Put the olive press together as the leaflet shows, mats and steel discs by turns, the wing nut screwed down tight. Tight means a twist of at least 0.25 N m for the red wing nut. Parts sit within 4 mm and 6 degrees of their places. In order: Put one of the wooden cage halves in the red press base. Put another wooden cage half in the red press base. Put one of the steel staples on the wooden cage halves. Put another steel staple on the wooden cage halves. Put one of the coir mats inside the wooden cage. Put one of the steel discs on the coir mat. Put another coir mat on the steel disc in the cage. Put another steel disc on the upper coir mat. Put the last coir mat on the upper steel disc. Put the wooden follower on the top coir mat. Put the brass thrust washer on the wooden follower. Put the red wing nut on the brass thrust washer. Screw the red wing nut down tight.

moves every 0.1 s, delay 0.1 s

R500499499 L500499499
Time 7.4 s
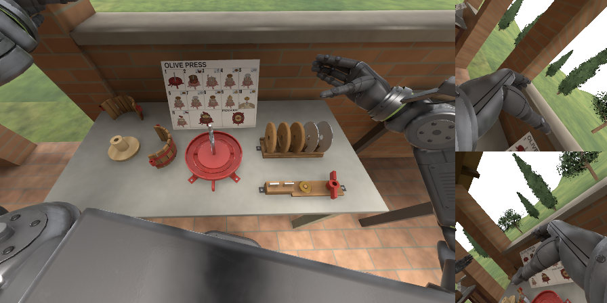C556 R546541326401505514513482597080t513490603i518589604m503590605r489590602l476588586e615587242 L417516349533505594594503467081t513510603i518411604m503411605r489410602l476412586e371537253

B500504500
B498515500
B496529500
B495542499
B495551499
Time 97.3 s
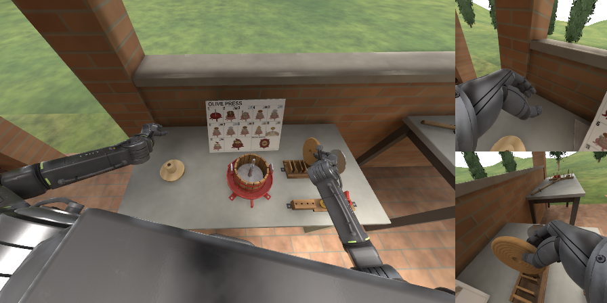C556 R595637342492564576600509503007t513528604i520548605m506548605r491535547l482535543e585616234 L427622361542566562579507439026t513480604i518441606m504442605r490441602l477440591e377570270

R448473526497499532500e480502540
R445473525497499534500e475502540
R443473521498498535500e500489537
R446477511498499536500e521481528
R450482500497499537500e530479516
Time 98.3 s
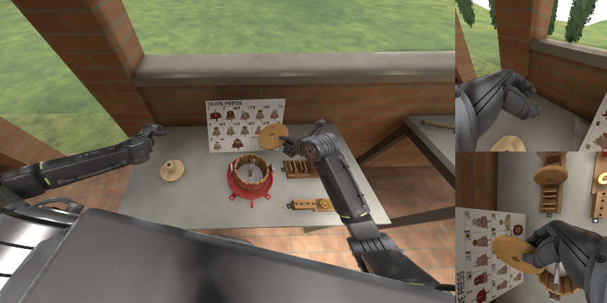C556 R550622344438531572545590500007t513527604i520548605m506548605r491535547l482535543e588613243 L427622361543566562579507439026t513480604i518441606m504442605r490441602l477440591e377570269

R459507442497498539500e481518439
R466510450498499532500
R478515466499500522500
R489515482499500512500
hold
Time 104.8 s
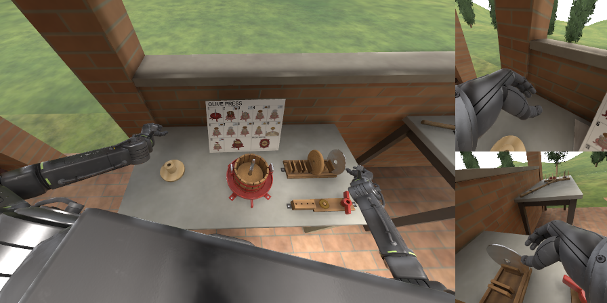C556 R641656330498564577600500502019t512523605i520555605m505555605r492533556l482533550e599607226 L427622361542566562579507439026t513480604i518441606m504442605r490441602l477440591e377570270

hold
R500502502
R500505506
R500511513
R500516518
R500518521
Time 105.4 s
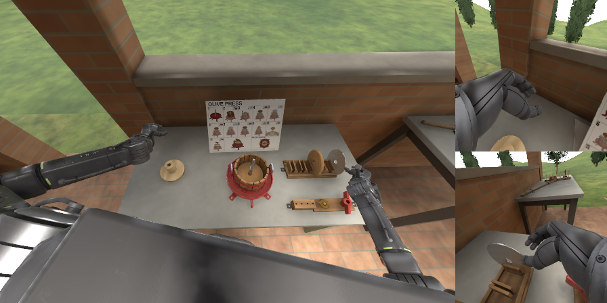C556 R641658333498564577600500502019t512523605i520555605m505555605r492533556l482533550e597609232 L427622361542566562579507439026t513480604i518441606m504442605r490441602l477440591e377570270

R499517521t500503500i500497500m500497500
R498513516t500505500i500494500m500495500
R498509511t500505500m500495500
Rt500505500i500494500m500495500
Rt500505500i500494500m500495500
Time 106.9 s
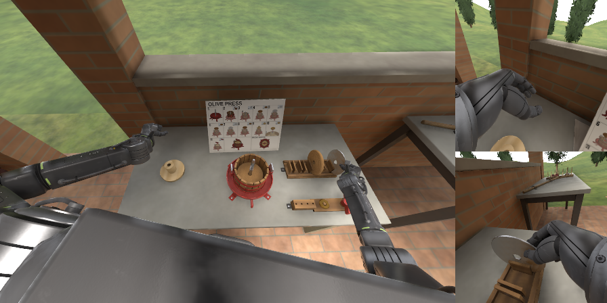C556 R640665341498564577600500502000t512535604i520544606m505544604r492533552l482533547e592611241 L427622361542566562579507439026t513480604i518441606m504442605r490441602l477440591e377570269

R500482499
R500473499r500500498l500500498e515492489
R500463499e519489486
R500457498e521487485
R499454498r500501498l500501499e520486487
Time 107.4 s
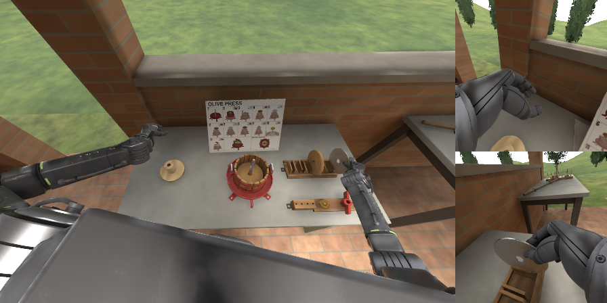C556 R641655341499565576600500501000t512534604i520543606m505544604r492533550l482533545e598607236 L427622361542566562579507439026t513480604i518441606m504442605r490441602l477440591e377570269

R499456499e518486490
R499464499
R500475499
R500486499
hold
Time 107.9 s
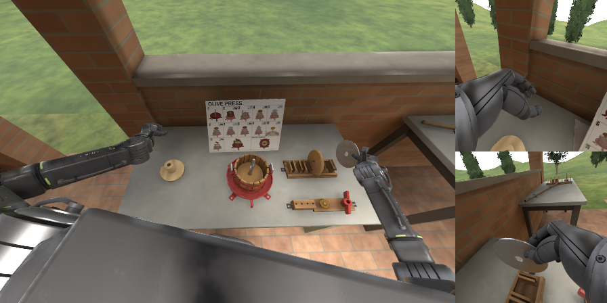C556 R640640341498565576600500502000t512534604i520543605m505544604r492534548l482534544e604603233 L427622361542566562579507439026t513480604i518441606m504442605r490441602l477440591e377570269

hold
Rm498485491r500501499l500501499
hold
hold
R500493498
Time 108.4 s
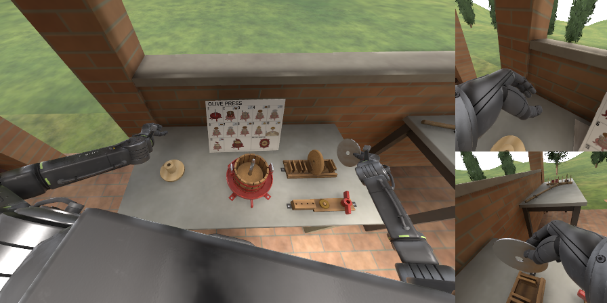C556 R640640341498565576600500502000t512534604i520543605m506544604r492535547l482535543e604603233 L427622361542566562579507439026t513480604i518441606m504442605r490441602l477440591e377570269

R499486498r499501500
R498474497
R494467494500499503500
R481468485499498509500e516483483
R465475474497497516500e517481475
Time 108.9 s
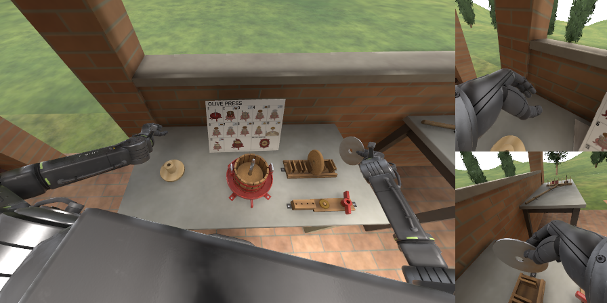C556 R639631340497565576600502502000t512534604i520543605m506544604r491536547l482535543e607599230 L427622361542566562579507439026t513480604i518441606m504442605r490441602l477440591e377570269

R452483465495496523500e516480468
R444488459494496527500e514480466
R440490457493495528500e511480466
R438491457493495529500e509481468
R438492459493494529500t507535477
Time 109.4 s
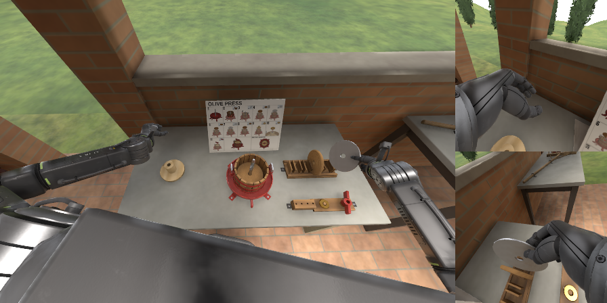C556 R618625325472565571593535505000t512534604i520543605m506544604r491536547l482535543e613591216 L427622361542566562579507439026t513480604i518441606m504442605r490441602l477440591e377570270

R438494463493495530500
R437495472493495530500
R435497481493495530500
R434498493493494530500e495510510
R432500504493494530500e498509522
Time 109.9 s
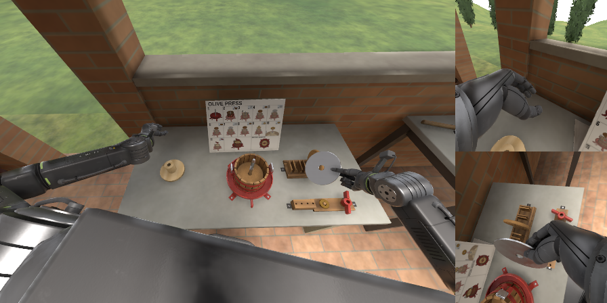C556 R590623312442553562570571505000t512534604i520543605m506544604r491536547l482535543e612592211 L427622361542566562579507439026t513480604i518441606m504442605r490441602l477440591e377570270

R431502514493495530500e493517532
R430503520493495530500e489521539
R430504524494495530500e483526541
R429504525494495530500e475529542
R429504525494496529500
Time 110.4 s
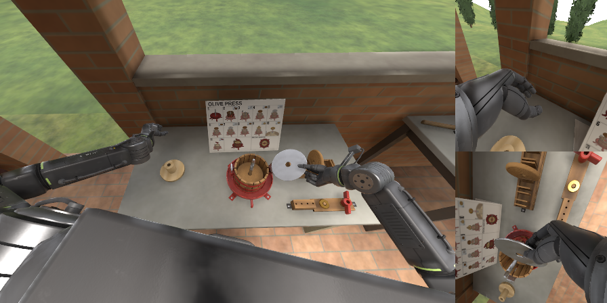C556 R560624319420528553534594500000t512534604i520543605m506545604r491536547l482535543e606601226 L427622361542566562579507439026t513480604i518441606m504442605r490441602l477440591e377570270

R432505524494496528500
R448510518495497521500
R467514511497498514500
R484512504
hold
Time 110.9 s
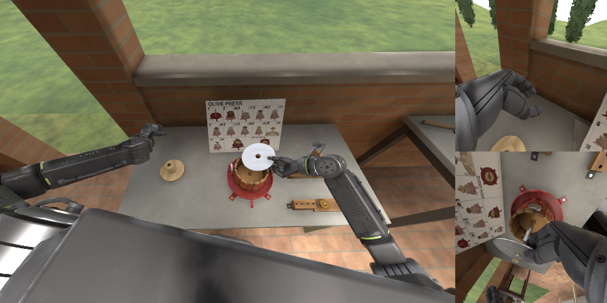C556 R537627327412506547503600494000t512534604i520543605m506545604r491536547l482535543e595611235 L427622361542566562579507439026t513480604i518441606m504442605r490441602l477440591e377570269

hold
hold
hold
R500502499501500503500
R500505499501500507500
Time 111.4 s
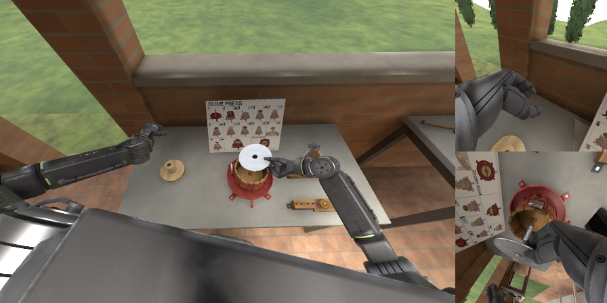C556 R536629328412504547501600494000t512534604i520543605m506545604r491536547l482535543e594611235 L427622361542566562579507439026t513480604i518441606m504442605r490441602l477440591e377570269

R501511499502500514500
R501516498502500518500t508535477
R501519498502500517500
R500518498502501513500
R500516498
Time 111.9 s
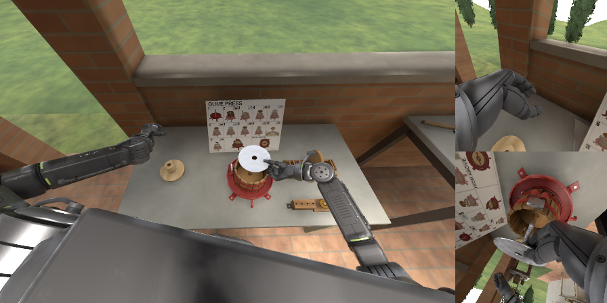C556 R536635328413485547481598496000t513534604i520543605m506545604r491536547l482535543e589614232 L427622361542566562579507439026t513480604i518441606m504442605r490441602l477440591e377570270

R500515498
R500515498499500500500
R500515499498500497500
R500512499494500490500
R501508499492500485500
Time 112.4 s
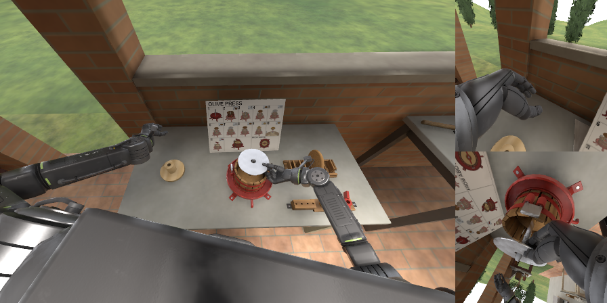C556 R536642327413487548482598494000t513534604i520543605m506545604r491536547l482535543e587615233 L427622361542566562579507439026t513480604i518441606m504442605r490441602l477440591e377570270

R501503499493500487500
hold
hold
R500499499500500499500
hold
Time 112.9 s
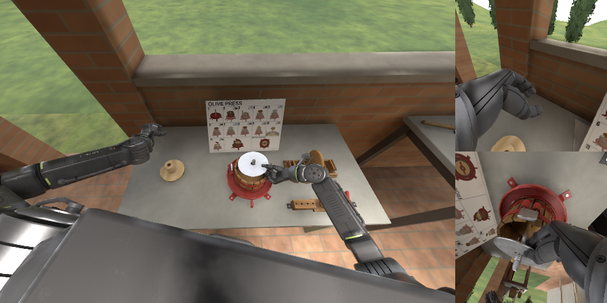C556 R536643327412501548494599487000t513534604i520543605m506545604r491536547l482535543e590614235 L427622361543566562579507439026t513480604i518441606m504442605r490441602l477440591e377570269

hold
hold
R501499498t504520491i497490495m499492496
Rt500501500i500499500m500499500
Rt500499500i500501500m500501500
Rt500499500i499501500m500501500
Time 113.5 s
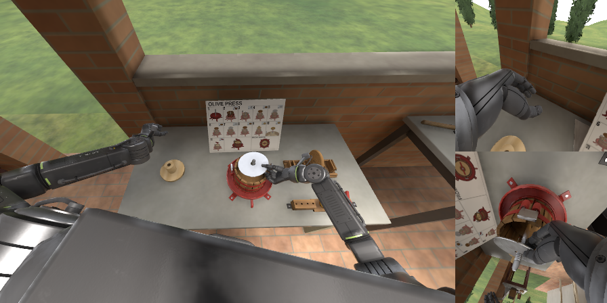C556 R536643327412502548495599487000t513532605i522545606m507546605r491536547l482535543e590614234 L427622361542566562579507439026t513480604i518441606m504442605r490441602l477440591e377570269

Rt500499499i499501499m500501499
R502499498t500499499i499500499m499500499
R505498497t500497499i499505499m499503498r500500501l500498502
R510497494t500496500i499505499r500498505l500499502
R519496489t500497500m499504499l501498505
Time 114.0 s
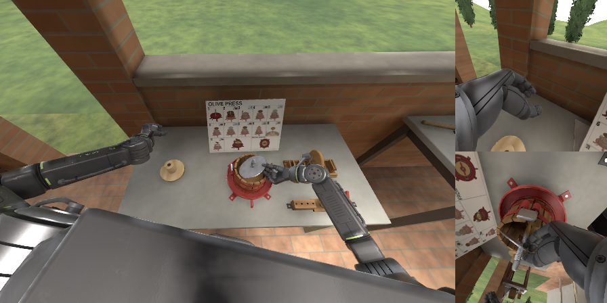C556 R537643327412501548494599487010t512528604i521550606m506552605r491536548l481534544e591613234 L427622361543566562579507439026t513480604i518441606m504442605r490441602l477440591e377570270

R528494485500500498500t500497500i499504499m499504500r500499503l501499503
R537491486502502492500t500492500i499509499m498510500r500500502
R543488490505504485500i499508500m499507501r500500502l500500501
R548486497508506476500i500505501m500504501
R550486501510508469500r500500502l500500501
